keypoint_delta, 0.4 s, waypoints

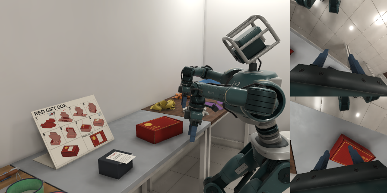R 229 428 1555, -14 99 2, -7 1 -100, 60. L 193 433 1057, -14 99 1, -8 0 -100, 64. Base. Camera 1390, -1 23 97, 100 2 0

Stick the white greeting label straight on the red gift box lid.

R500500500 L500500500500500499500500499 B497492515
